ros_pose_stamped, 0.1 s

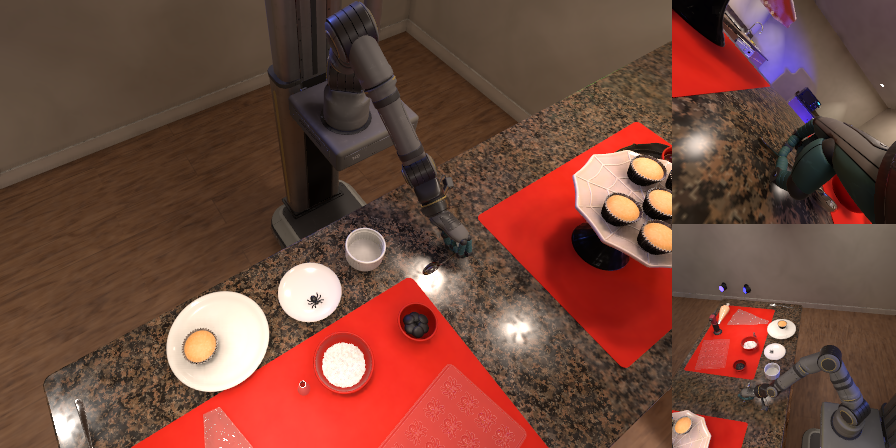R 582 -45 5, 37 -3 -93, 93 -1 37, 0, tips 15 33 89, 17 44 92, 5 37 53. Camera 786 -526 821, -44 30 -85, 55 84 2
pose: {position: {x: 0.5824, y: -0.0447, z: 0.0052}, orientation: {x: 0.700, y: 0.688, z: 0.125, w: 0.143}}
gripper: {position: 0.0000}
thumb: {thumb_x: 0.0146, thumb_y: 0.0330, thumb_z: 0.0887}
index: {index_x: 0.0165, index_y: 0.0436, index_z: 0.0920}
middle: {middle_x: 0.0053, middle_y: 0.0374, middle_z: 0.0527}

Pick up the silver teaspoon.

pose: {position: {x: 0.5822, y: -0.0444, z: 0.0049}, orientation: {x: 0.700, y: 0.688, z: 0.124, w: 0.143}}
thumb: {thumb_x: 0.0147, thumb_y: 0.0310, thumb_z: 0.0887}
index: {index_x: 0.0165, index_y: 0.0446, index_z: 0.0910}
middle: {middle_x: 0.0052, middle_y: 0.0369, middle_z: 0.0534}
